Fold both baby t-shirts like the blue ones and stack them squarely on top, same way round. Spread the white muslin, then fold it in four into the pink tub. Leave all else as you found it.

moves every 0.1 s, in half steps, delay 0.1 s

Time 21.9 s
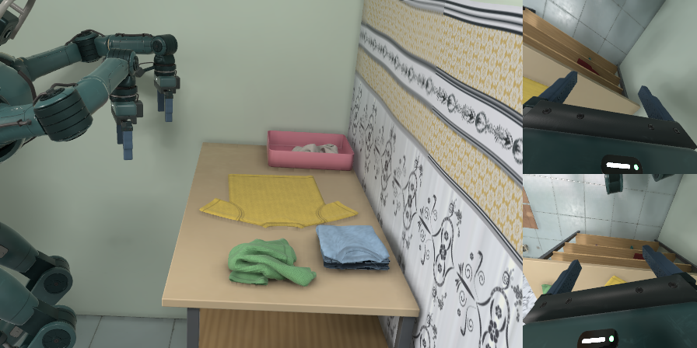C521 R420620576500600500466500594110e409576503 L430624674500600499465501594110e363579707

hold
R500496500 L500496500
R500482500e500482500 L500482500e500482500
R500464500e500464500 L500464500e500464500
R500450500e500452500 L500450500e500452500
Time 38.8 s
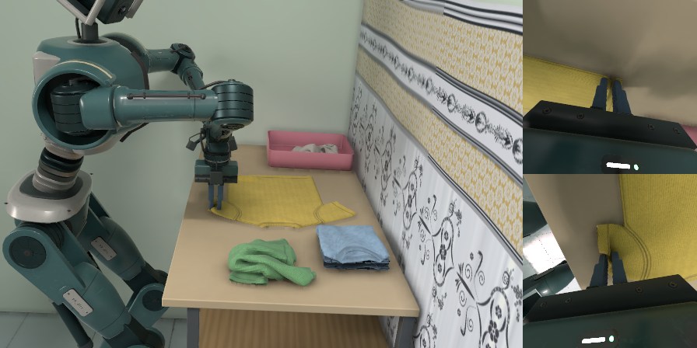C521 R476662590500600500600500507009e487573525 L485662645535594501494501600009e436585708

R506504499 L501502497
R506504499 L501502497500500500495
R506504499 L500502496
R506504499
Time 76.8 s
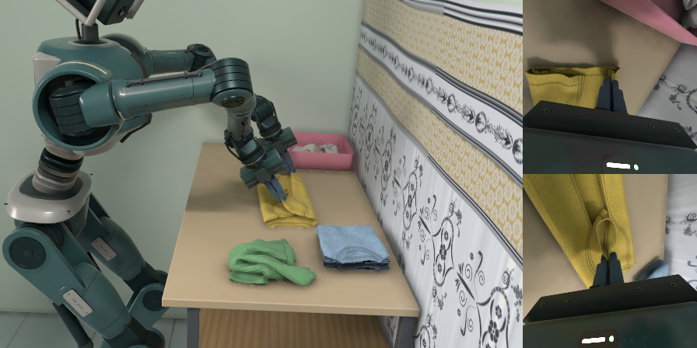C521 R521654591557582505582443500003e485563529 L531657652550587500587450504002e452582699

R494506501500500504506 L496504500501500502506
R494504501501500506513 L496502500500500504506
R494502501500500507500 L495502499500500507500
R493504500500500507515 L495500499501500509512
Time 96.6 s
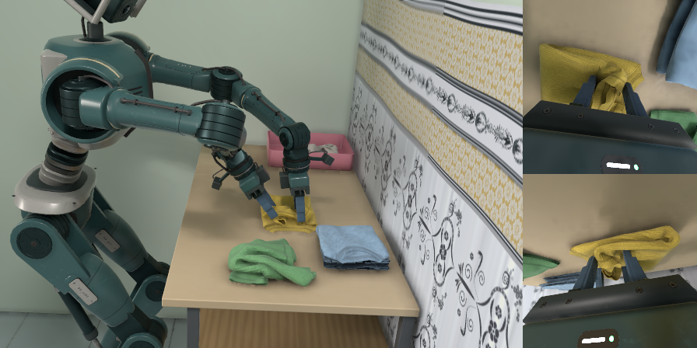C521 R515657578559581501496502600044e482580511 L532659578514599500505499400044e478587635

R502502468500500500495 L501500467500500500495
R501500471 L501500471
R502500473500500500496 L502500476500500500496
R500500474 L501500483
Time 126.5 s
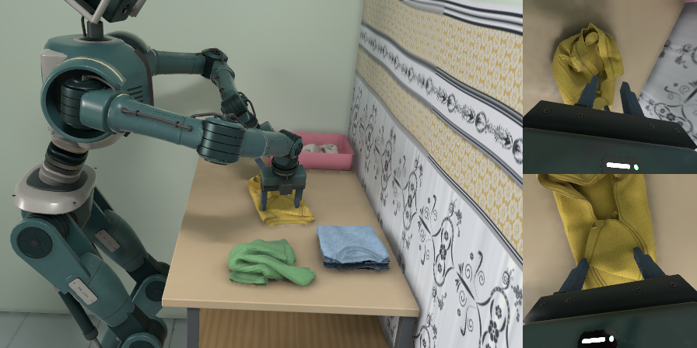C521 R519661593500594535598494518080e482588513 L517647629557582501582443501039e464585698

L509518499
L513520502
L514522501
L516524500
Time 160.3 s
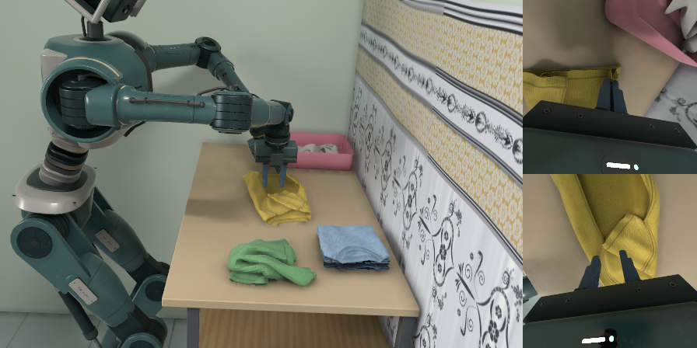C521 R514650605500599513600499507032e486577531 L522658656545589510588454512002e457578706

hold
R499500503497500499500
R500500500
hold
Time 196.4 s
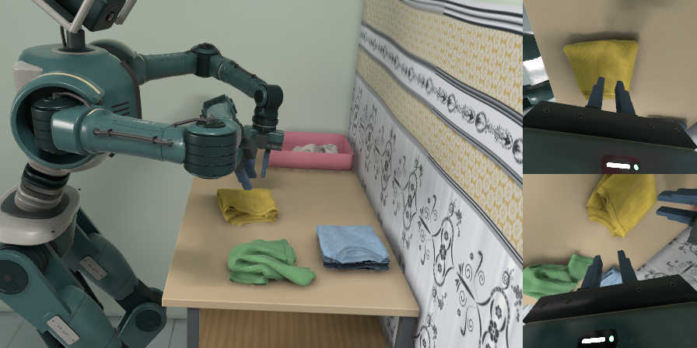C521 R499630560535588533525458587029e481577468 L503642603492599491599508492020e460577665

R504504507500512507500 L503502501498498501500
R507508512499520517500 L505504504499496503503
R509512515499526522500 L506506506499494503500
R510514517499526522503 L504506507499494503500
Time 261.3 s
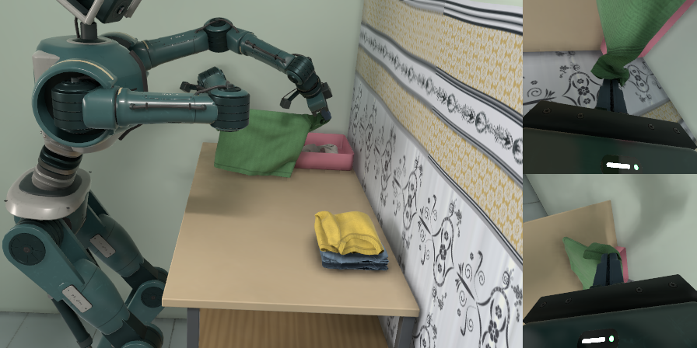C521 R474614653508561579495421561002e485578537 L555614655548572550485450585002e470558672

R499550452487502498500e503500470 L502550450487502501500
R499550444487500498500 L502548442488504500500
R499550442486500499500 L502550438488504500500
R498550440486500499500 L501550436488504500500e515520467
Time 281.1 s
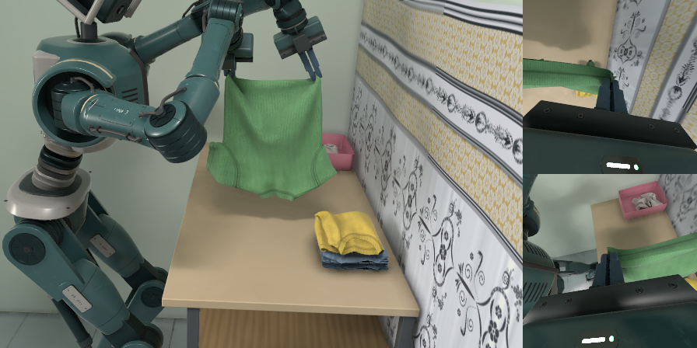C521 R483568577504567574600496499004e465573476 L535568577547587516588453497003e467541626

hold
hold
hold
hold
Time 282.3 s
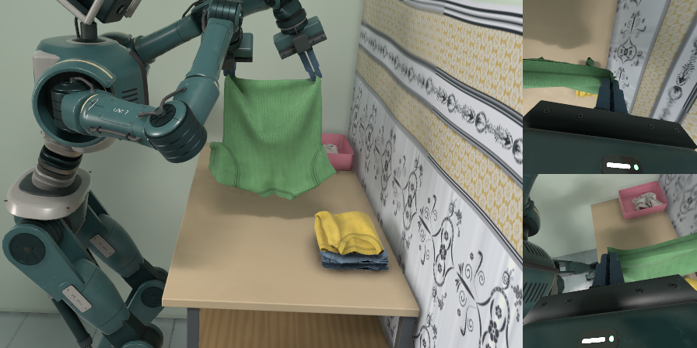C521 R483568577504567574600496499004e465573476 L535568577547587516588453497003e467541626

hold
hold
hold
hold
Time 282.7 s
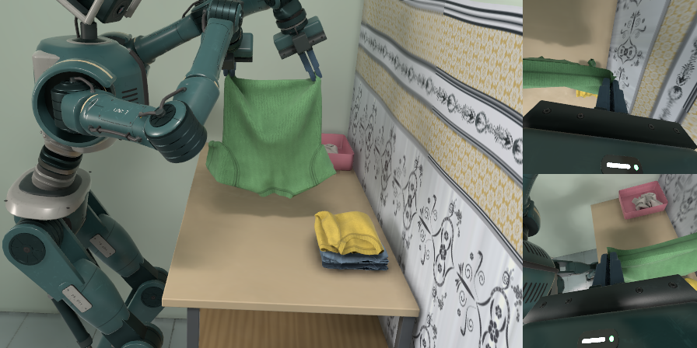C521 R483568577504567574600496499004e465573476 L535568577547587516588453497003e467541626

hold
hold
hold
hold
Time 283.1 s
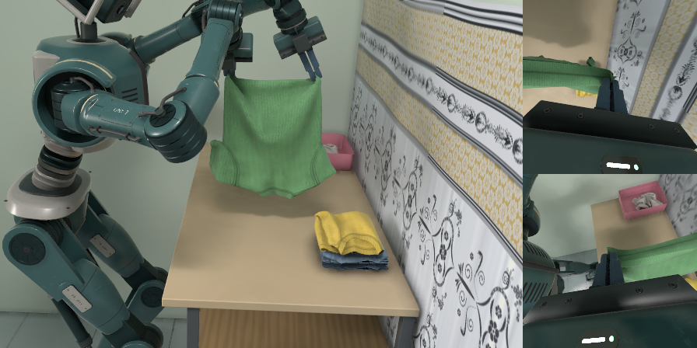C521 R483568577504567574600496499004e465573476 L535568577547587516588453497003e467541626

hold
hold
hold
hold
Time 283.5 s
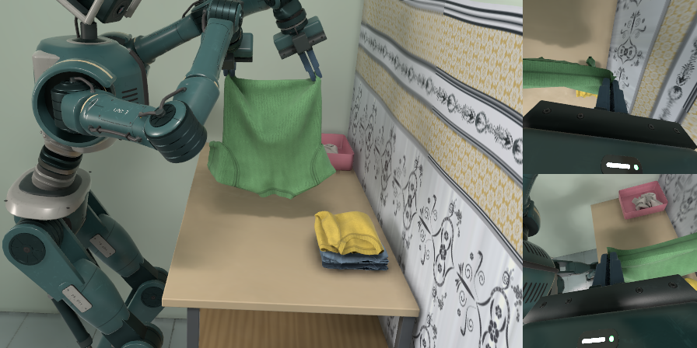C521 R483568577504567574600496499004e465573476 L535568577547587516588453497003e467541626

hold
hold
hold
hold
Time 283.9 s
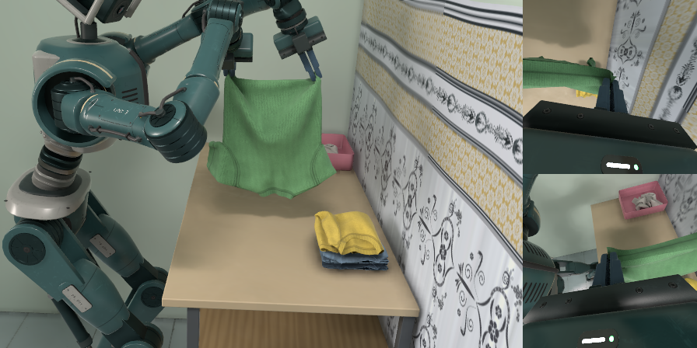C521 R483568577504567574600496499004e465573476 L535568577547587516588453497003e467541626

hold
hold
hold
hold
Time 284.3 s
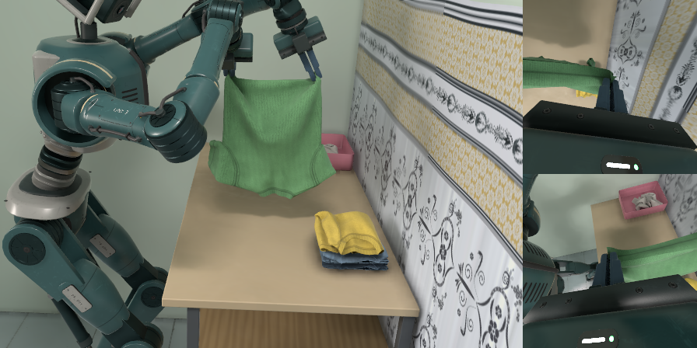C521 R483568577504567574600496499004e465573476 L535568577547587516588453497003e467541626

hold
hold
hold
hold
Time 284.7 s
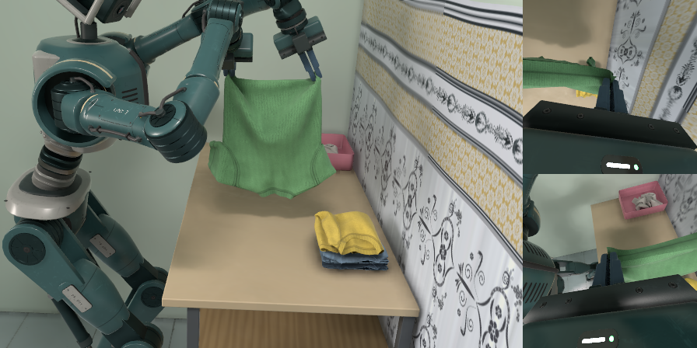C521 R483568577504567574600496499004e465573476 L535568577547587516588453497003e467541626

hold
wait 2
R501512502 L503512501501500502500
R504526502 L504526502500500504500e503506501
R505534504497500499500 L504534507501500506500e506508506
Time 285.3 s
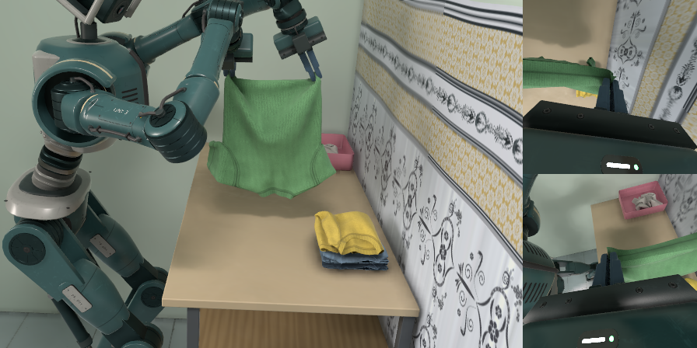C521 R483569577504567574600496499004e465574476 L535569577546587516589454497003e467541626

R504536510 L504534510500498504500
R501538513 L503538512500498504500
R501542513498500501500 L504542514499500505500
R503542517497500499500 L504542518501500506500
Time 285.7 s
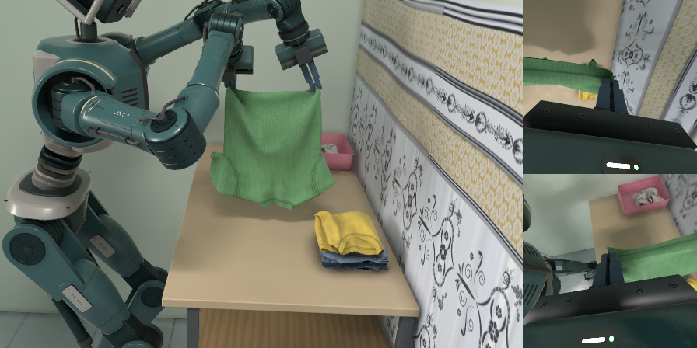C521 R483576578504568573600495499004e465576476 L536576578543589517590457498003e469543628

R501546525496500500500 L501546525502500508500
R502550534496500500500 L500548535502498508500
R503552540496502500500 L502552541502498508500
R502554546495502499500 L502554546502498508500
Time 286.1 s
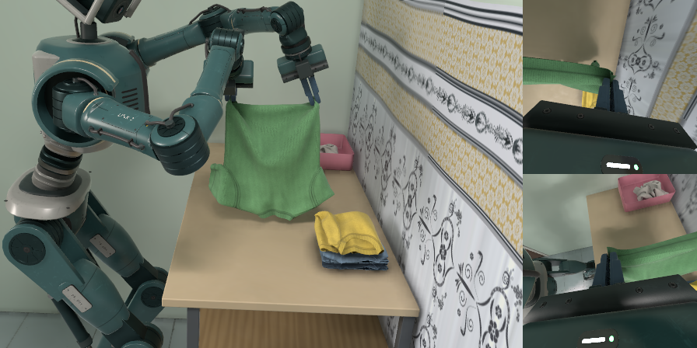C521 R484587584504570571600496499004e469580480 L536587585538591518592462498003e473549636

R500554547495500499500 L502554546504498510500e509518537
R500554547495500499500 L500554547504498510500e505516539
R499554545496500500500 L501554544502500508500
R499556545496500500500e521512539 L500556547502500508500
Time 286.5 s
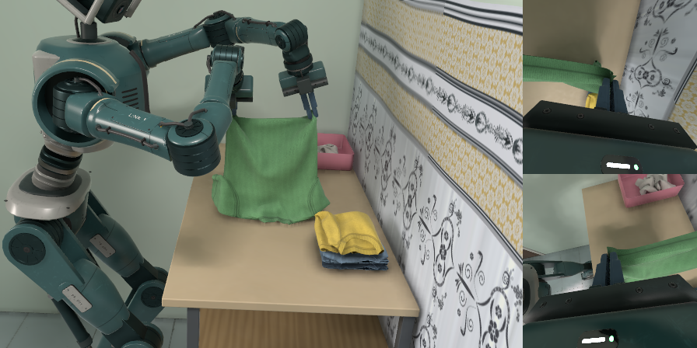C521 R484598594504573569600495499004e474584488 L536598594532593520595468498003e474553644

R500558547496500500500e520512537 L501556548502498508500
R501558548495502499500 L501556551501498509500
R501558551 L501558551501498509500
R499556552496500500500 L501556551502500508500
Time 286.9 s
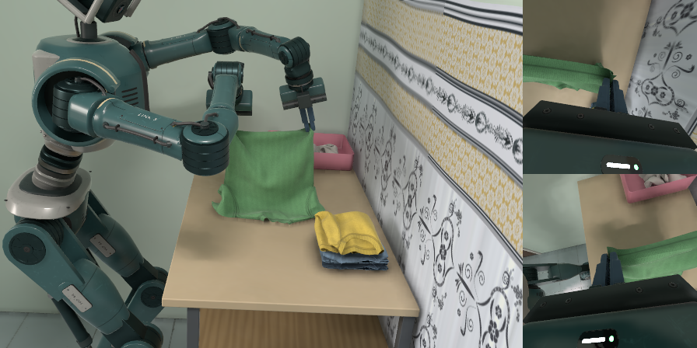C521 R484609603504575566600495499004e477586494 L537609603527594522596473498003e475557650

R499558552496500500500 L501556551502500508500
R500556549495500499500 L499556552502498508500
R500554549495500499500 L499556552500498507500
R501552551 L500554549500498507500
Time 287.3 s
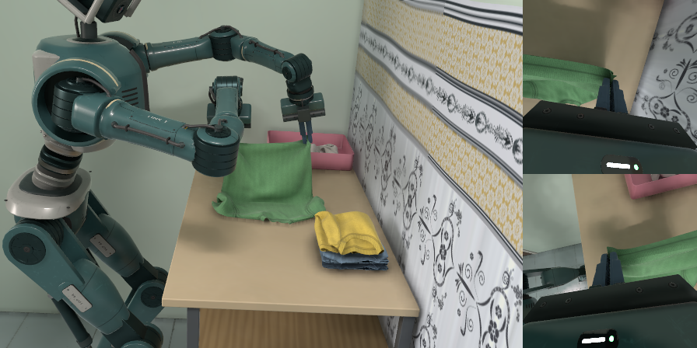C521 R484622615504577563600495499004e482591508 L536622615521595523598479499003e476565660

R499552552496502500500 L500552549502500508500e497522525
R498550550495502499500 L500550549501500509500e496518524
R498548550495500499500 L501550551498500508500
R499550552 L502550553495498508500
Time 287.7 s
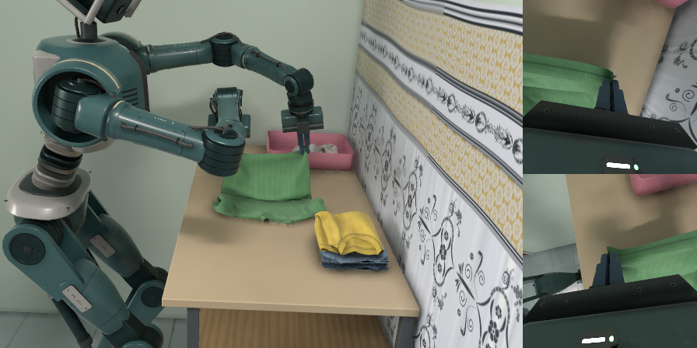C521 R484632624505579561600495499004e483595517 L536632624516596524599484499003e475568664

R501548551496500500500 L501550551495498508500
R499546552 L500548549497500507500
R499544552495502499500 L500546549497500507500
R498544550 L501546551495500508500
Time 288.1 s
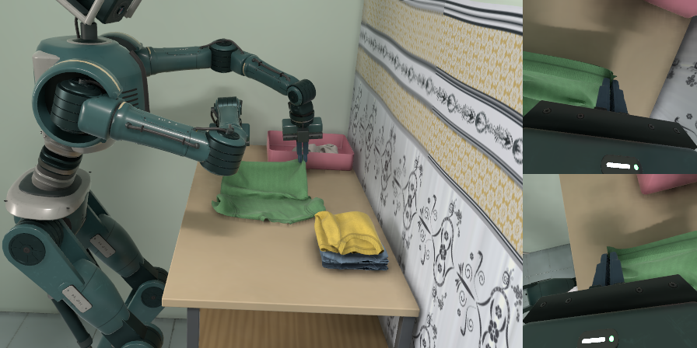C521 R484642635504581558600495499004e483599529 L536642635511597521599489500003e474574670

R500542547495500499500 L500542547495500508500
R500538542 L500540542497498507500
R499534540496500500500 L500538538497498507500
R499532536496500500500 L500534538497500507500
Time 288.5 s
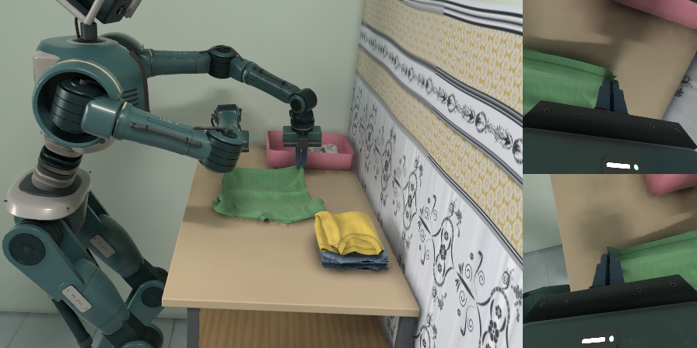C521 R484650645505583555600494499004e481602540 L536651645505598518600494501003e472579674

R499528533495500499500 L501530532494500506500
R500524531 L501528528493500504500e499508505
R500522526497502499500 L500524523495500503500e499506503
R499514514 L499512514e501504502
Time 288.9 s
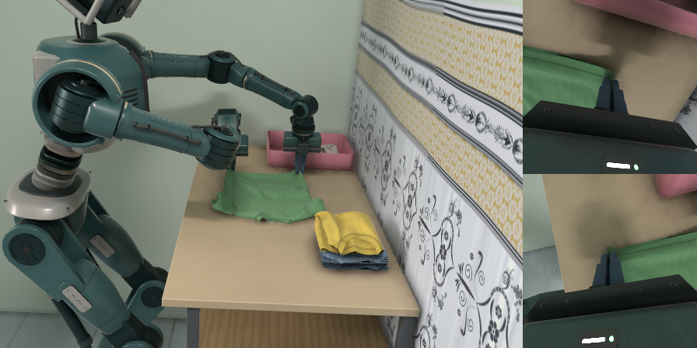C521 R484657652505585553600494500004e478604549 L536658652501599515600499501003e471583676

Le501506502
hold
hold
hold
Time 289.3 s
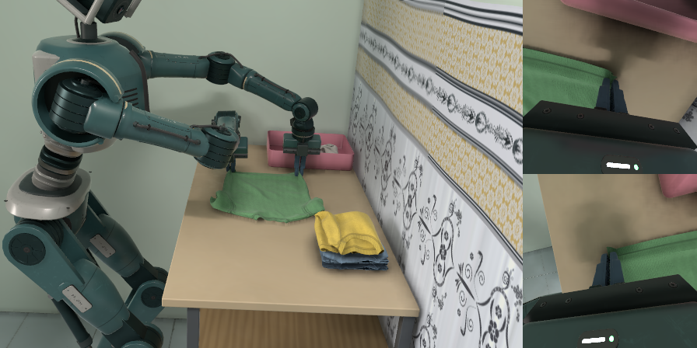C521 R484659654506585552600494499004e477605552 L536660654500599514600499501003e471584677

hold
R500500500498500501506 L502500499500500500506
R497500499498500501514 L502500499500500500514
L503500501
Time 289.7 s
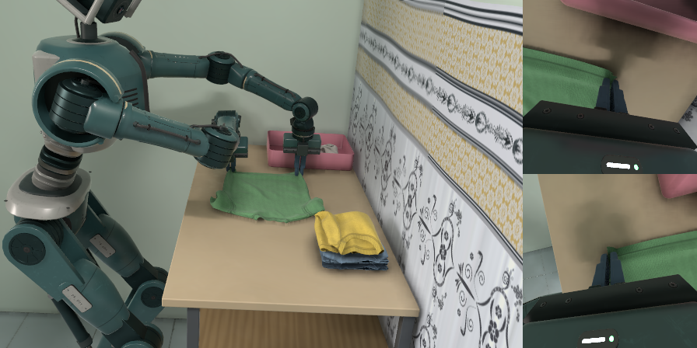C521 R484658654505586551600494499013e477605552 L536659654501599514600499501010e471584676

R497498499500500500508 L503500501500500500511
L502498499
R497496499500498500500 L502496499
R498488497498494497500 L503486498498504501500
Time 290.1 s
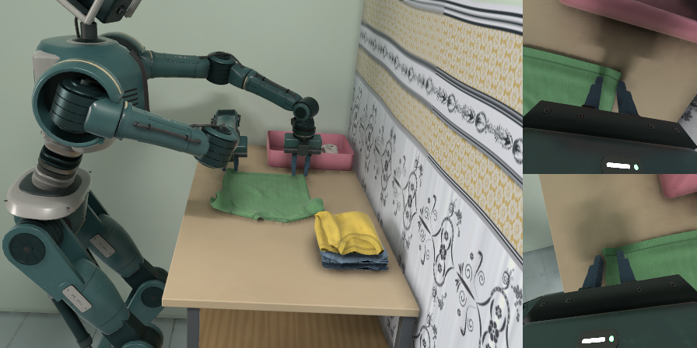C521 R483658654505586551600494499026e477604552 L537659654500599514600499501026e471584676

R498476492495490496503 L503476493499510503500
R498464485493488497500 L503464486499512503500
R501456478493488497500 L505456481498512501504
R500458474493488497500 L503458477498512501500
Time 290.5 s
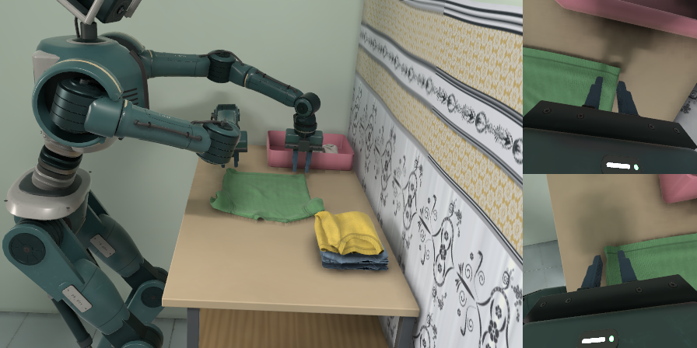C521 R483654653504587549600492505029e478601551 L537655652500599513600501496026e471582676

R501464471492486495500 L502464473498514501500
R501478464490482495500 L501474464498516501500
R503488456487478494500 L500484458497520502500
R506492445487476494500 L500490446498524504500
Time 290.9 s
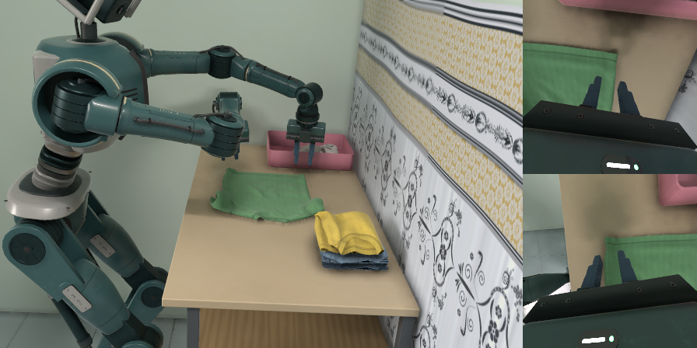C521 R483646646502589545598490516029e481596547 L538647646501599512599501486030e472579674

R507492435486474492500e509490476 L500490434498524504500e515492463
R508494425486474492500e512478451 L500492423497524502500e514490454
R509496419486474492500 L501492417497524502500e515496451
R512498416486474492500 L500494416497524502500e518504445
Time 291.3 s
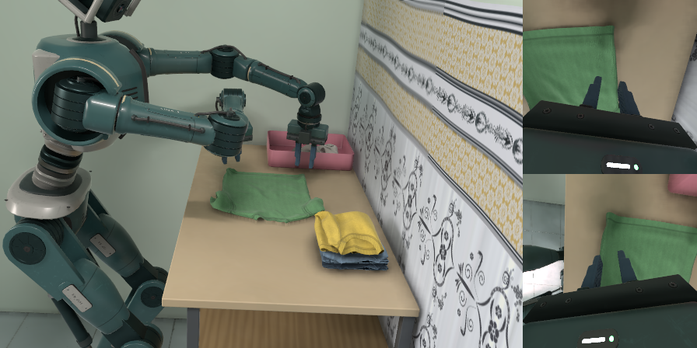C521 R484644633500593536593487535029e483592539 L538645633500600510595503469030e475577667

R512496416485474495500 L500494416497524502500
R509498419485476495500 L500496420497524502500
R509500422486476492500 L501498425497524502500
R508504429486476492500 L500502432497522502500
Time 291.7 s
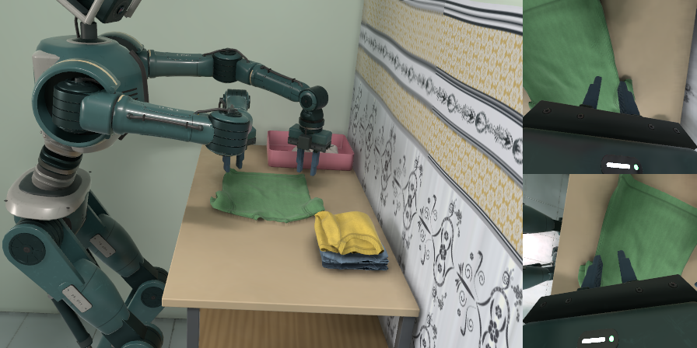C521 R486644616499596526584487552029e485588527 L538644616500600507588503453030e478578655

R509506431487476494500 L501508436497522502500
R508512436487478494500 L501512441497522502500
R508518436487478494500 L501516443497520502500
R507522439487478494500 L501522443497520502500
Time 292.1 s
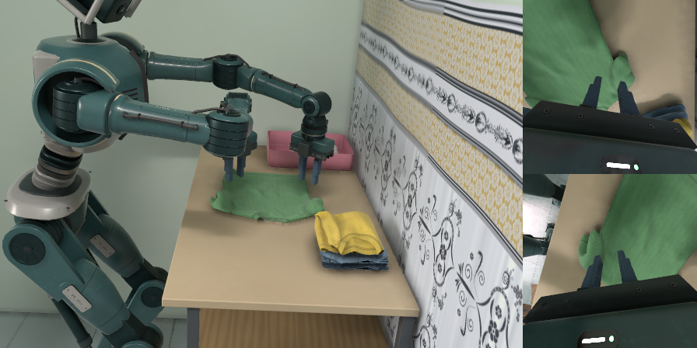C521 R488645602500599517573488567029e484586518 L538645603499600505579504439030e479581644

R507526439487478494500 L501526443498520501500
R507528439489478493500 L502528445498522501500
R508528444490480495500 L502528450497520502500
R504518465493488497500 L501518471498512501500
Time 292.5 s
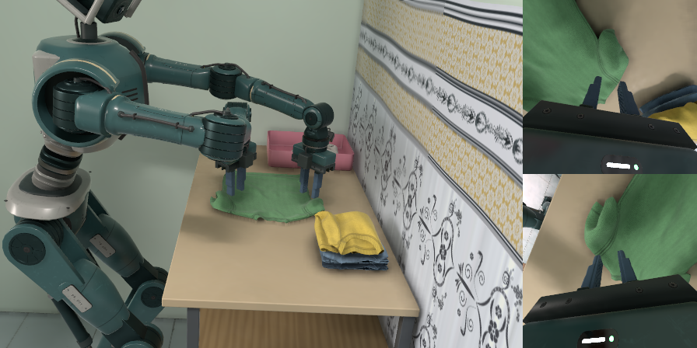C521 R489650589503600509561491579029e483586510 L538650591498600503569504428030e478585630

R502508487 L500508488
hold
hold
R500506500500496500500 L500506500500504500500
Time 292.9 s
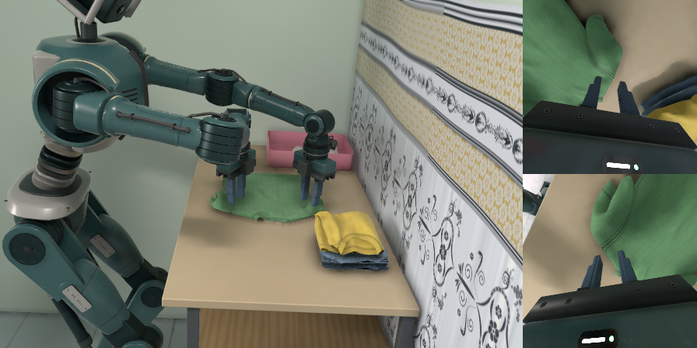C521 R490653584504600506556493582029e482586507 L538653587498600503565504424030e476587624

R498512501500490500500 L498512501500508500500
R497518502500488500500 L497520499500510500500
R497520502499488498500 L498522501500510500500
R497522499499488498500 L497524499500508500500
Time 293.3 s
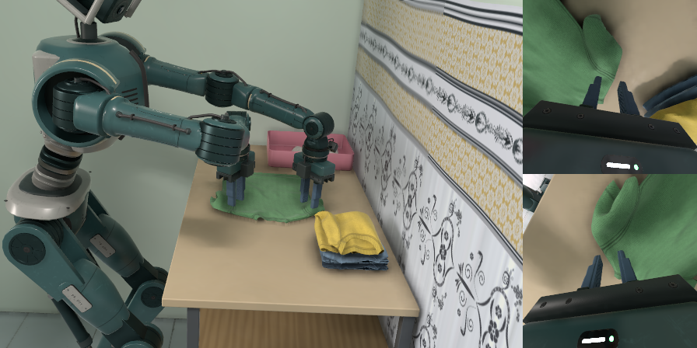C521 R490655584503600506552493585029e482587508 L538655587498600503561503421030e476588624

R497524499500486500500 L497524499500508500500
R497524502500486500500 L497524499500510500500
R497522502500488500500 L497524499500510500500
R497518502500488500500 L497520499500510500500
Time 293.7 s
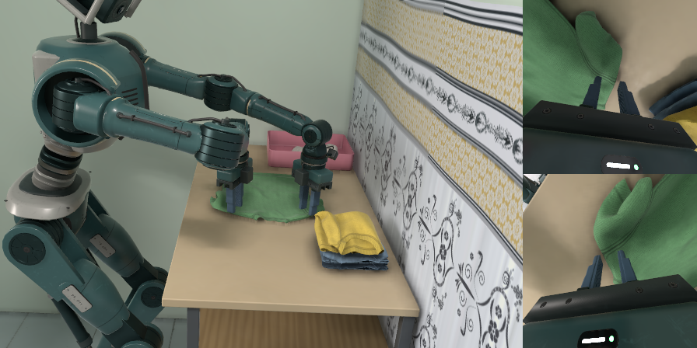C521 R489660585503600506542493590029e482590509 L538661587498600503555504417030e475591623

R498514501500488500500 L499516498500508500500
R500510500 L499510498500506500500
R500504500
hold
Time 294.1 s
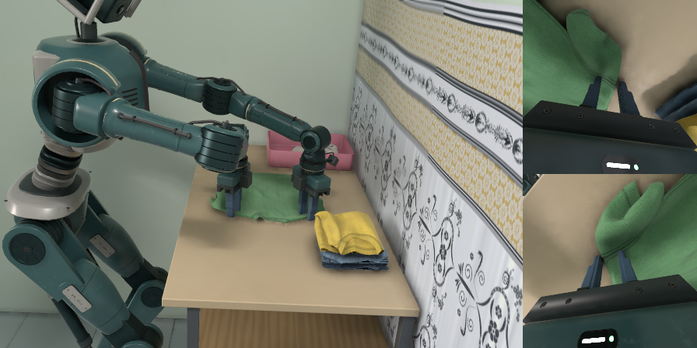C521 R489663585503600506537493593029e482590509 L537663587498600503551504414030e475593622

hold
hold
R500504500 L500504500
hold
R500506500 L500504500
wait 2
R501506502500500500496 L499504503500500500495
R502506503500500500491 L498504504500500500490
R503506505 L499504505
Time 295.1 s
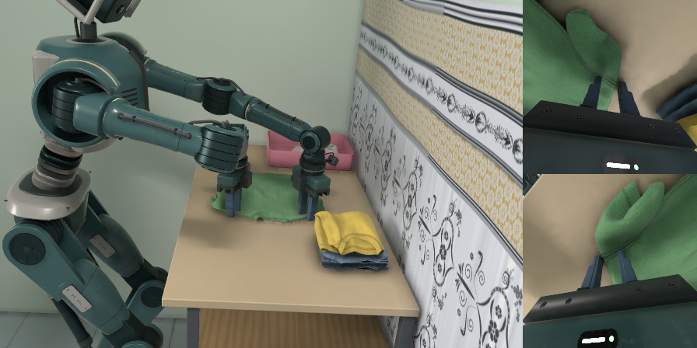C521 R489663585503600506537494593029e482591509 L537663587498600503551504414028e475593622

R503504505501500502494 L498506504498500501493
R503504505 L497506507e505496516
R500506504500500500495 L498506504500500500496e503492517
R500506504 L496506505e504496514
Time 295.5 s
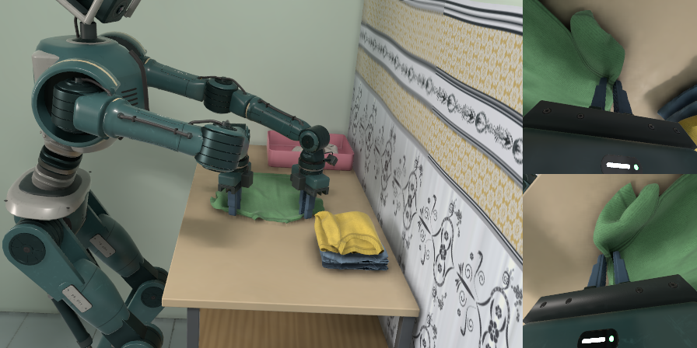C521 R489663586502600506536493593014e482591510 L537663588498600503551503414013e476592625

R502506503500500500497 L498506504500500500497
R502506503 L497506507
R500506504
R501506506 L499506505
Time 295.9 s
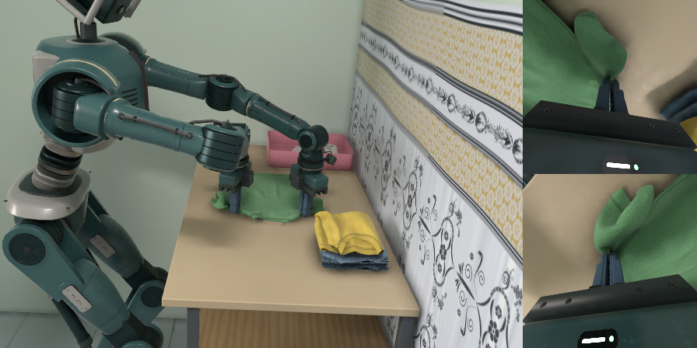C521 R489663587503600507536493593004e482591511 L536663589498600503551504414004e476591628

L497506507
R501506502
hold
hold
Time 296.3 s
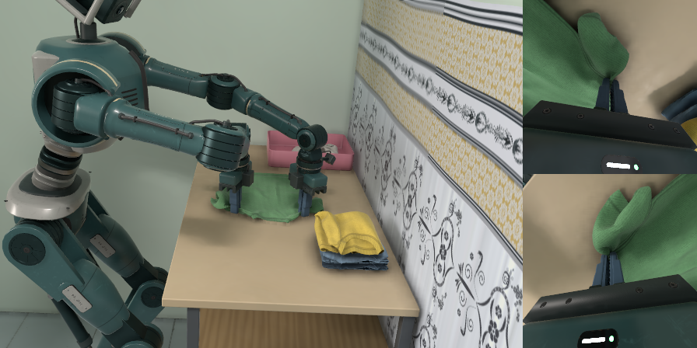C521 R490663588503600507536493593004e483591512 L536663589498600503551503414004e477591630

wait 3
R499488503500500500500 L499488503501500497500
R499472505502498499500 L500470507501502495500
R499458510503498498495 L500458512501504495500
R499456510503498498500 L499454510501504495500
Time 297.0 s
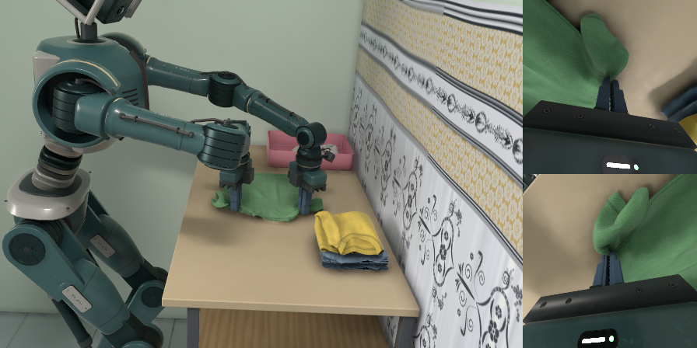C521 R490660588503600507535492593003e483590512 L536661590500600504550503414004e478589633

R498456513503498498500 L500454512503504493500
R499456514505496497500 L499456514503502493500
R500454519506496494500 L499454517504502495500
R500454519506498494500 L500454519504504495500
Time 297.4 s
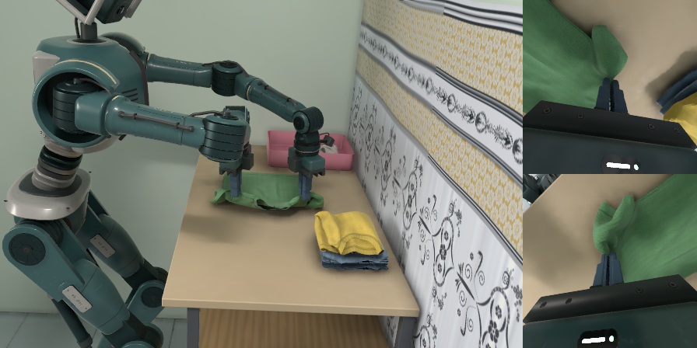C521 R490651591505599510533489594002e483585511 L536651593505600505548502413004e479583640

R497452523506500494500 L500452523504504495500
R498452527507498493500e504470510 L500452526505504497500e498460524
R497450530507498493500 L499452529505504497500e498462524
R498450532509498495500 L500450531505504497500
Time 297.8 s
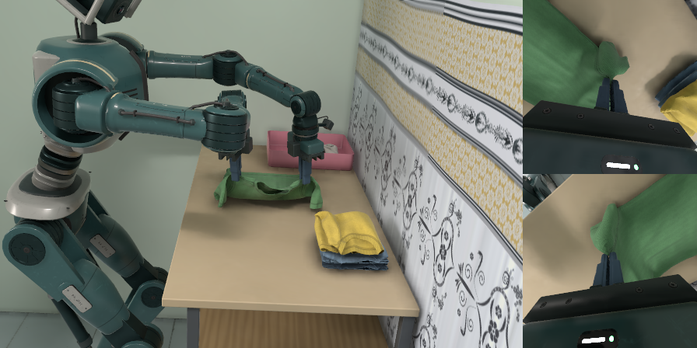C521 R489641596509598515531483593002e484580513 L535641597508599508546503411004e479576646

R498452532509498495500 L498452532505504497500
R499452533507498493500 L499452533507504496500
R498454534507498493500 L499454533506504494500
R498456534507498493500 L499454533504504495500
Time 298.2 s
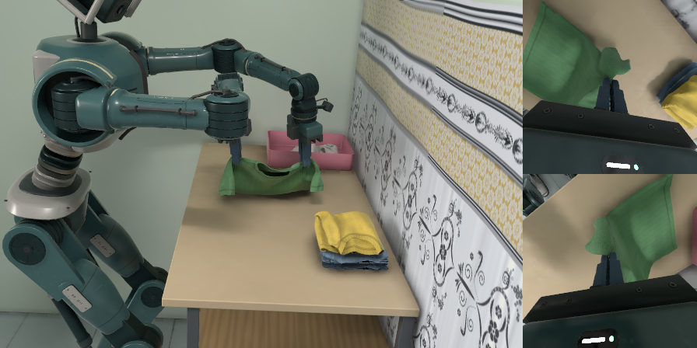C521 R489629603514597521529476593002e485574518 L535630605512598512543506410004e477568653

R498456532507500493500 L499456533505504497500
R498458532507500493500 L499458529
R500458531507500493500 L500460531503502498500
R499460533506500494500 L499460533503502498500e491472520
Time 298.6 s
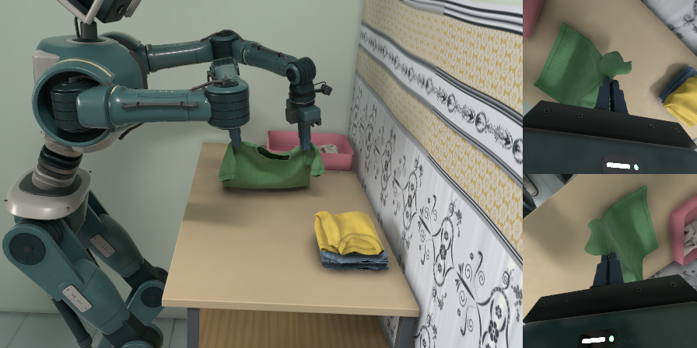C521 R489621609518595525527470591002e485571521 L535622610515598514541507409004e476565657

R499462533506500494500 L499462533505504497500
R498466532506500494500 L499464529
R500478519505500497500 L500478519502502499500
hold
